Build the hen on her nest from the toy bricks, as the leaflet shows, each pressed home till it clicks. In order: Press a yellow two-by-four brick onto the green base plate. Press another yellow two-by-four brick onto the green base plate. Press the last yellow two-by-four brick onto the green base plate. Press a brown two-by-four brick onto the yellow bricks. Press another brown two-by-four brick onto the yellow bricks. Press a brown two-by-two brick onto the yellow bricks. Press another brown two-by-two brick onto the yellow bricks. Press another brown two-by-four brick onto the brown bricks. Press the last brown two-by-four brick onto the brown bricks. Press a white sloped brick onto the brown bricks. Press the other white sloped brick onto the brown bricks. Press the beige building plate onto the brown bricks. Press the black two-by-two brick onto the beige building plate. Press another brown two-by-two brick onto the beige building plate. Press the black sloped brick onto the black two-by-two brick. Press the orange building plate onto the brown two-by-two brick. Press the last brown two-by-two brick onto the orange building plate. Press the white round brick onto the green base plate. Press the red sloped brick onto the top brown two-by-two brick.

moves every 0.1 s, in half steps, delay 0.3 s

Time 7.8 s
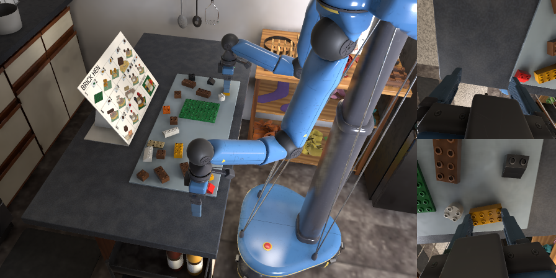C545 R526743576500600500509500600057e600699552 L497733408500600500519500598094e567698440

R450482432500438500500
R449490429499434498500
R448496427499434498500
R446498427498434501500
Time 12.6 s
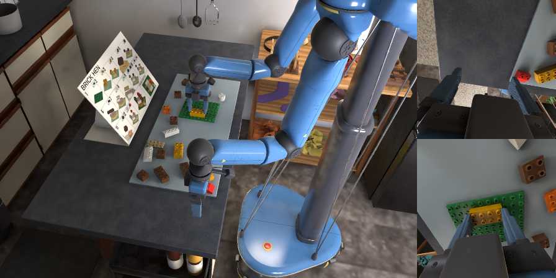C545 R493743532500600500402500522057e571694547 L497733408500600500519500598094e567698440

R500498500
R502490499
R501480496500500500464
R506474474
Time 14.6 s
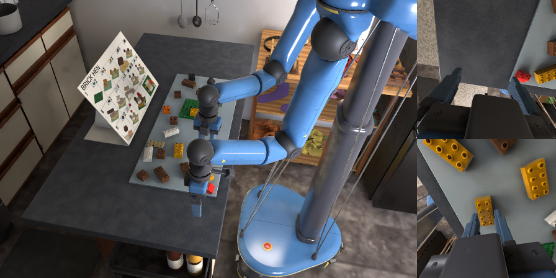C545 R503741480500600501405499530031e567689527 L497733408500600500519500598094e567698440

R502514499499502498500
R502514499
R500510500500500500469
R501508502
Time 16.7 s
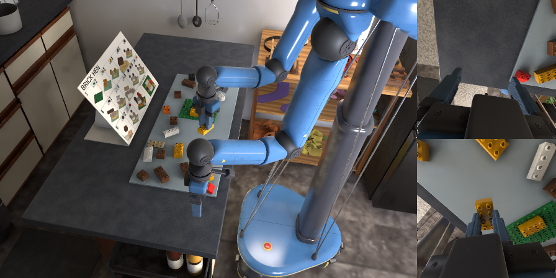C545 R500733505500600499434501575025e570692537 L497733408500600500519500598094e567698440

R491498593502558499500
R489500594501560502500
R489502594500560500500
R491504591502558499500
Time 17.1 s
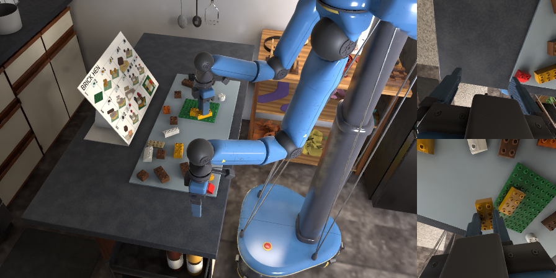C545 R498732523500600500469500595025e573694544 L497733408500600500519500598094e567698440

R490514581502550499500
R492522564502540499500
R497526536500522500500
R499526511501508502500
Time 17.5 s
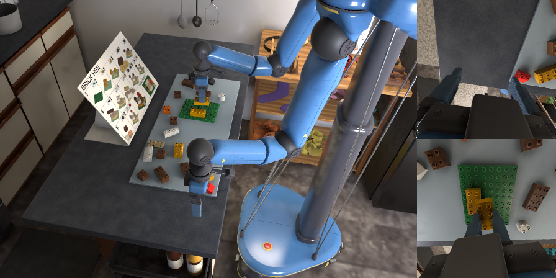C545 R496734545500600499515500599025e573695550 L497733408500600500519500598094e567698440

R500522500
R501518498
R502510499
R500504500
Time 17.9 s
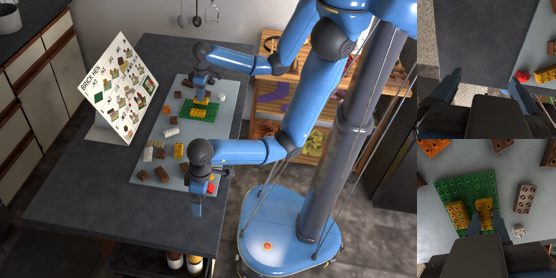C545 R496739548500600500522500598025e574695551 L497733408500600500519500598094e567698440

hold
hold
R502500499500498500500
R502502499
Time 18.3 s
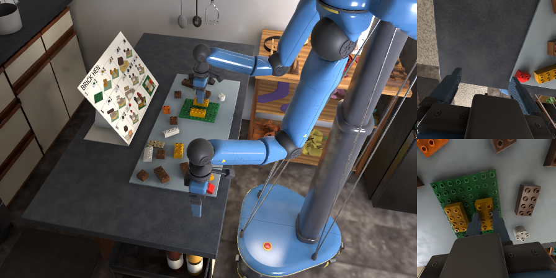C545 R496741548500600500522500598025e575695551 L497733408500600500519500598094e567698440

R502506499
R502508499
R500512500
R500516500
R500526500
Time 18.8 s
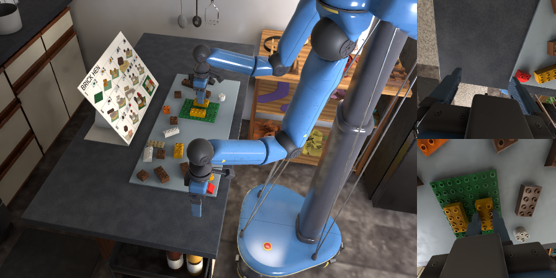C545 R496742547500600500521500598025e575695551 L497733408500600500519500598094e567698440

R501534502
R501530502
R501528502
R500514500
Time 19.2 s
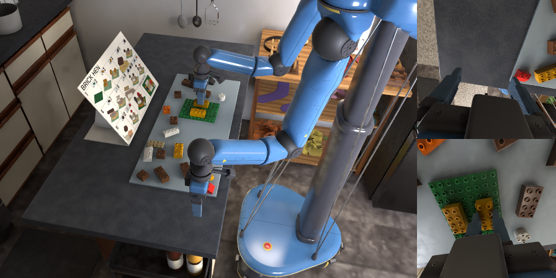C545 R496743548499600500521500598025e575695551 L498733408500600500519500598094e567698440

R500500500
R500496500
hold
R502496499
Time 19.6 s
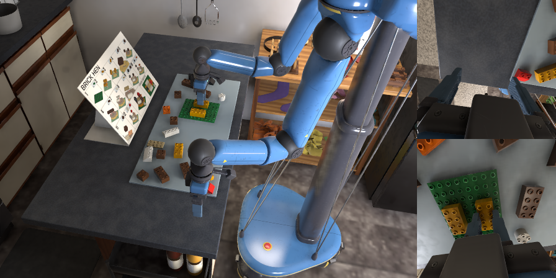C545 R496743548499600500521500598025e575696551 L497733408500600500519500598094e567698440

hold
hold
hold
hold
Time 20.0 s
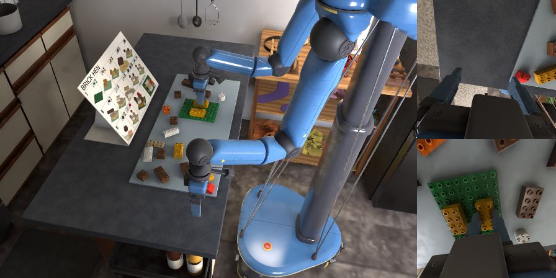C545 R496743548500600500521500598025e575695551 L497733408500600500519500598094e567698440

R500502500
R500504500500500500510
hold
hold
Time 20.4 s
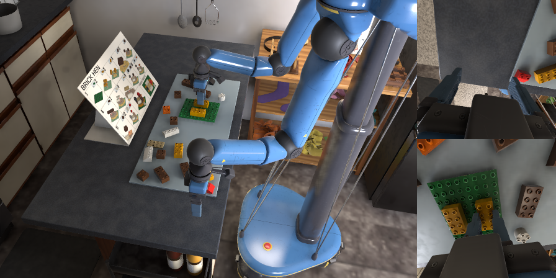C545 R496743548500600500521500598025e575695551 L497733408500600500519500598094e567698440

hold
hold
hold
hold
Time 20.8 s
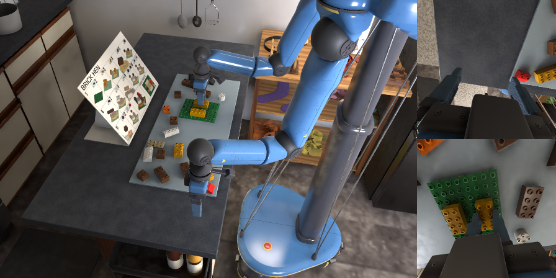C545 R496743548500600500521500598025e575695551 L497733408500600500519500598094e567698440

hold
R500498500 L499500496
R500490500 L496498478
R501480496500500500528 L495496458
R503474472500494500500 L494496452
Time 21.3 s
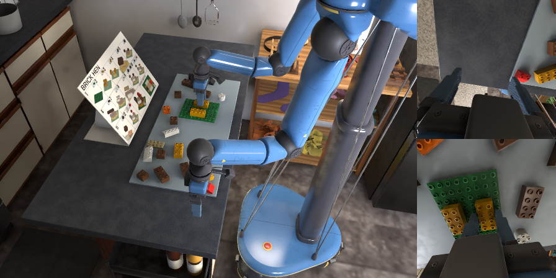C545 R496743548500600500521500598035e575695551 L497733408500600500519500598094e567698440

R504474445500490500500 L493496458
R506482420500486500500 L495496474
R507490405500482500500
R507496401500480500500
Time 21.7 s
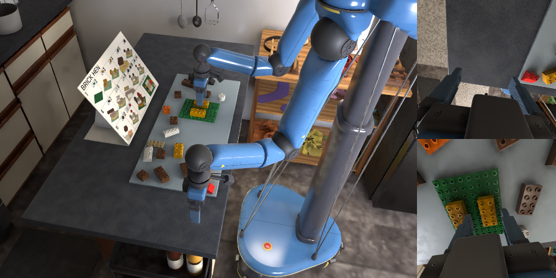C545 R496739544500600500518500598063e575695549 L496733400500600500519500598094e562697436

R507500399499482498500
R507500399499482498500
R507500401498480501500
R507500399498480501500
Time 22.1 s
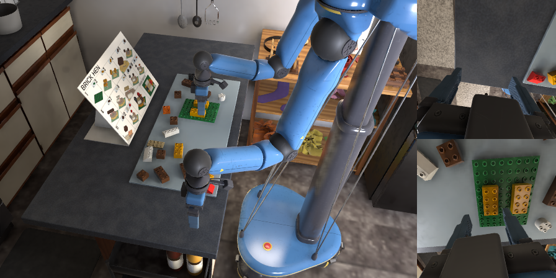C545 R498737523500600501505499600063e572694543 L495732398500600500519500598094e562696436

R507500399500482500500
R507500399498482501500
R507500401498480501500
R507498401500480500500
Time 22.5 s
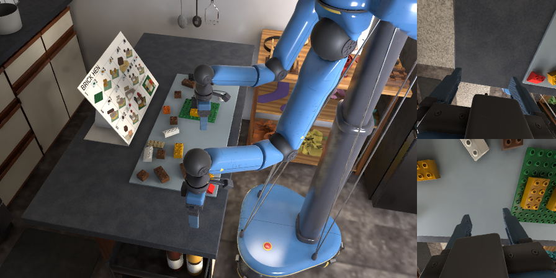C545 R499737501500600501491499600063e568691535 L495732398500600500519500598094e562696436

R507498399500482500500
R507500399498482499500
R507500401498482501500
R508502409498482501500
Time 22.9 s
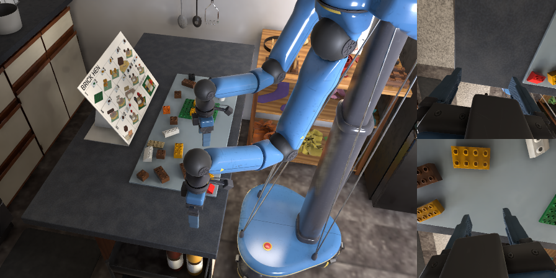C545 R500737478500600501476499597063e563686523 L495732398500600500519500598094e562696436

R506508418498484501500
R504514437498488501500
R504516458500492500500
R501512479
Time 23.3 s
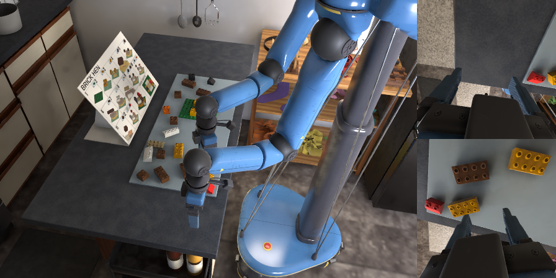C545 R501738457500600501463500593063e559677511 L495732398500600500519500598094e562696436

hold
R501500502498500501500
R501498502
hold
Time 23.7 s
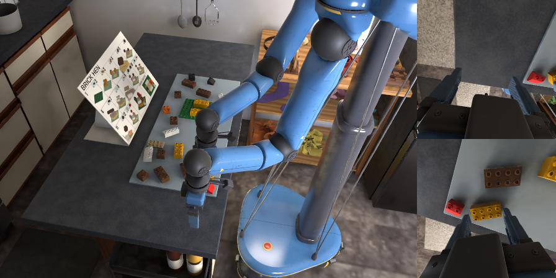C545 R502741449500600501459499591063e557673506 L495732398500600500519500598094e562696436

R500500500
R500510500
R500518500
R500516500
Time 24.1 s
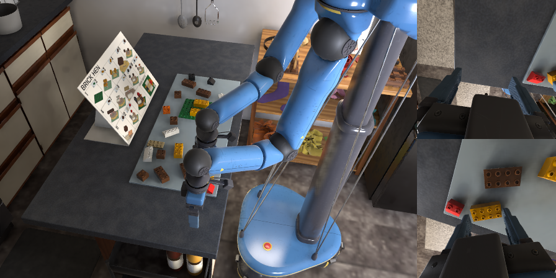C545 R502741449500600500458500591063e557674507 L495732398500600500519500598094e562696436

R500510500
hold
hold
R500500500500500500460
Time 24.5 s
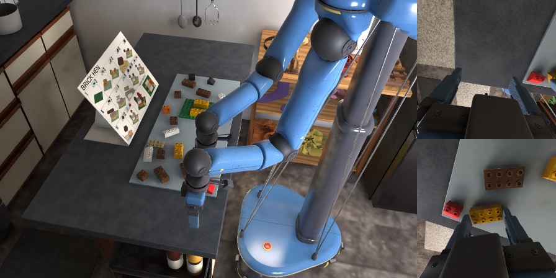C545 R502744449500600500459500591063e557673506 L495732398500600500519500598094e562696436

R500500500500500500460
R500500500500500500460
R500500500500500500490
R500494500500500500490
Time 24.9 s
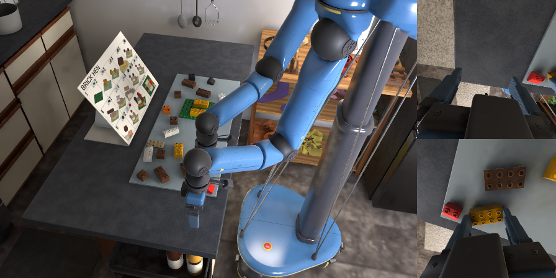C545 R502744449500600500459500591057e556673506 L495732398500600500519500598094e562696436

R502470499500500500490
R502448506500502500500
R503450536500508500500
R504466571500514500500
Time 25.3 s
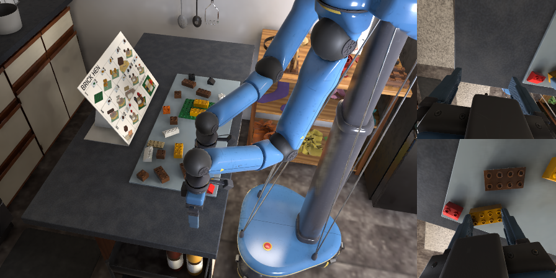C545 R502740449500600500459500591057e557673506 L495732398500600500519500598094e562696436

R506482596500520500500
R507492606501522498500
R505498608501522498500
R505498608502522499500
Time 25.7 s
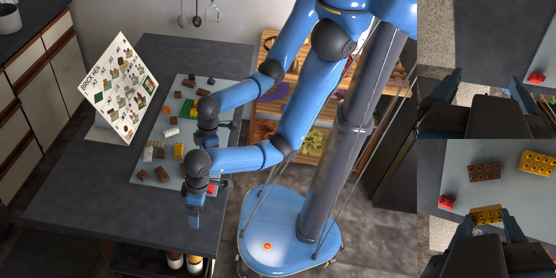C545 R503733465500600499470500595057e562682516 L495732398500600500519500598094e562696436

R505500608502522499500
R505500608502524499500
R505500608502524499500
R507498608502522499500
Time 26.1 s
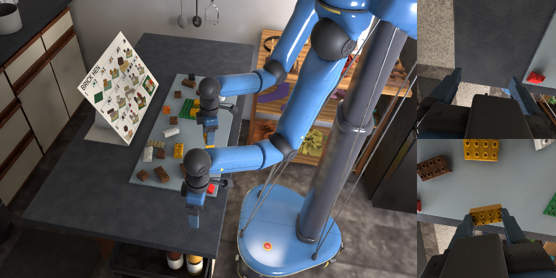C545 R504733486500600499484501599057e569690530 L495732398500600500519500598094e562696436

R505498608500522500500
R505500608500522500500
R505502608502522499500
R506504604502522499500
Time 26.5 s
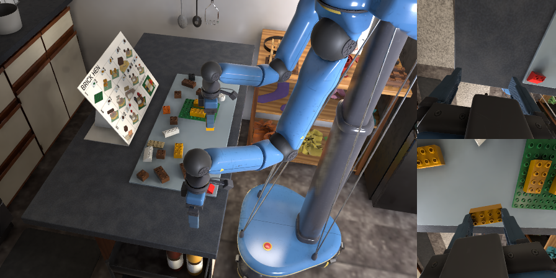C545 R506732512500600499503501600057e576695541 L495732398500600500519500598094e562696436

R505514592502520499500
R505524575502516499500
R503526543502510499500
R499526513
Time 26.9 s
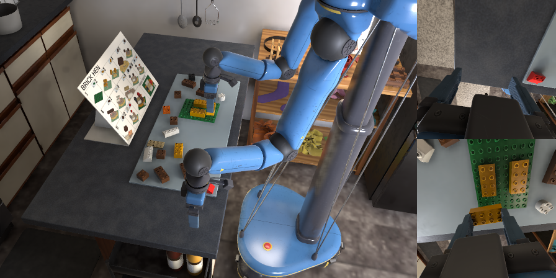C545 R507734533500600499519501598057e582697548 L495732398500600500519500598094e562696436

R500524500
R499520498
R500512500
hold
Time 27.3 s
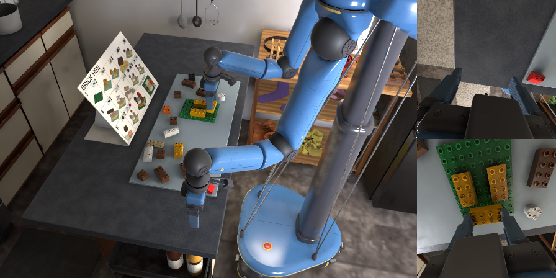C545 R507739537500600500522500598057e584697549 L495732398500600500519500598094e562696436

hold
hold
R496500501
R492502502
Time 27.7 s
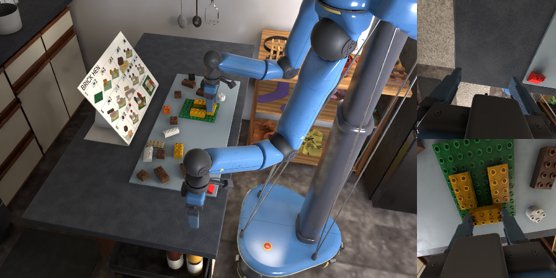C545 R507741537500600500521500598057e584697549 L495732398500600500519500598094e562696436

R494504502
R498508501
R500512500
R502516499
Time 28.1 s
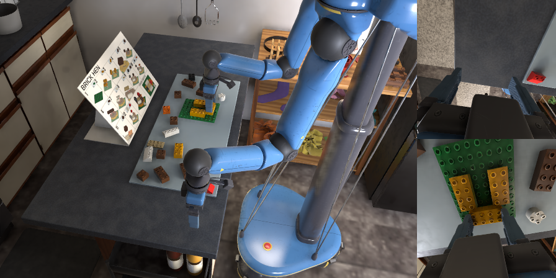C545 R506741537500600500521500598057e583697549 L495732398500600500519500598094e562696436

R502524499
R502532501
R501530502
R502526501
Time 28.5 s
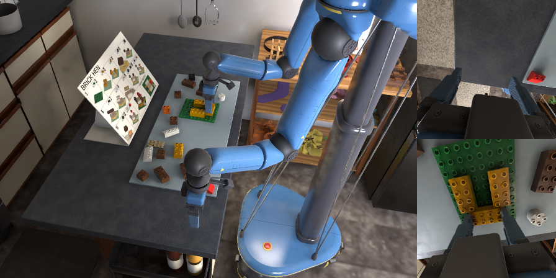C545 R506743537500600500521500598057e584697549 L496732398500600500519500598094e562696436

R502512501
R502498499
R502494500
hold
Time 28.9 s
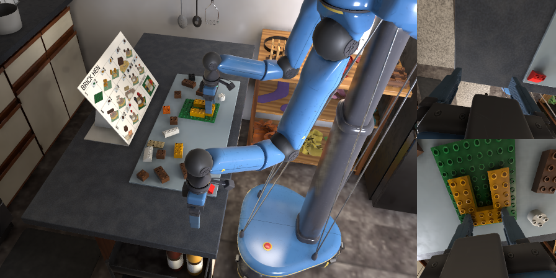C545 R506743537499600500521500598057e584697549 L496732398500600500519500598094e562696436

hold
hold
hold
hold
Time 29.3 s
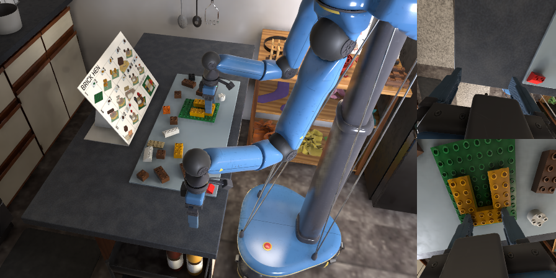C545 R506742537501600500521500598057e584697549 L495732398500600500519500598094e562696436

hold
R498502501
R500504500500498500510
hold
